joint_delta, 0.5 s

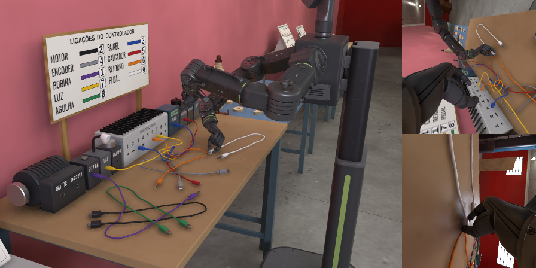R joints 73 0 -119 57 -19 55 12, 427 145 11, 10 71 -70, -99 16 2, 2, tips 12 30 104, 13 51 106, 6 37 56, -8 34 50, -17 33 46. L joints -18 79 25 109 117 -64 -98, 452 370 242, 57 -5 -82, 9 100 0, 18, tips 12 -18 104, 13 -60 106, 6 -37 62, -8 -34 55, -18 -33 50. Torso joints 783. Base. Camera -146 1685 652, 35 -88 -33, -92 -38 2

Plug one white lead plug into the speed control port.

R500500500500500500500505t500496500i499504500m500500501r500500501l500500501 L500500500500500500500499t500500500i500500500m500500500r500500499l500500500 B500500500
